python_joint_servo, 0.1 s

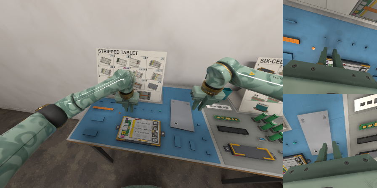R joints 94 59 -84 114 -130 111 26, 468 -278 908, 1 0 -100, -15 -99 0, 18. L joints 73 19 -65 95 113 -133 -72, 497 67 852, 0 -1 -100, -15 -99 1, 18. Torso joints 253. Base. Head 0 45. Camera 184 0 1290, 71 0 -71, 0 -100 0
right.servo_j([1.645, 1.035, -1.464, 1.985, -2.264, 1.938, 0.462])
right.gripper.move(0.018)
left.servo_j([1.272, 0.328, -1.143, 1.662, 1.971, -2.322, -1.263])
left.gripper.move(0.018)
torso.move(0.253)
base.move(0.000, 0.000, 0.000)
head.move(-0.002, 0.785)

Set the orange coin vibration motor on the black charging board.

right.servo_j([1.645, 1.034, -1.464, 1.985, -2.264, 1.938, 0.464])
left.servo_j([1.309, 0.356, -1.150, 1.689, 2.026, -2.333, -1.241])
head.move(-0.004, 0.785)
